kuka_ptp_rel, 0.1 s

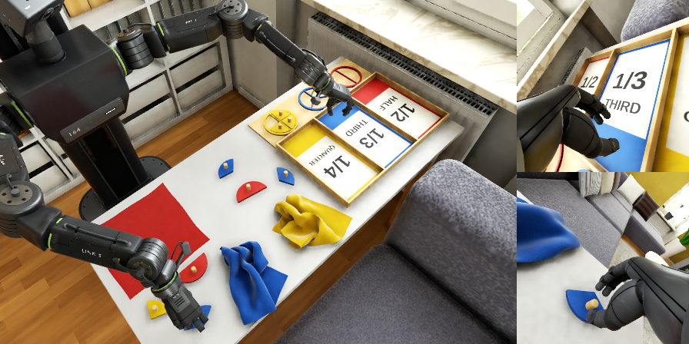R joints 93 14 -112 51 77 -49 51, 726 -114 35, 0 0 -100, 100 -5 0, 29, tips 13 19 105, 20 60 105, 5 60 105, -8 34 56, -18 33 50. L joints 108 70 -121 72 64 -59 64, 557 595 70, -1 5 -100, -62 -78 -3, 29, tips 12 -19 105, 20 -59 105, 5 -60 105, -8 -34 55, -18 -33 50. Torso joints 510. Base. Camera 1024 -132 926, -45 37 -81, 68 73 -5

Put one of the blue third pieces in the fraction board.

R: PTP_REL {A1 -0.12, A2 -0.01, A3 -0.02, A4 -0.07, A5 -0.07, A6 0.11, A7 0.01}
L: GRIP(28.3)
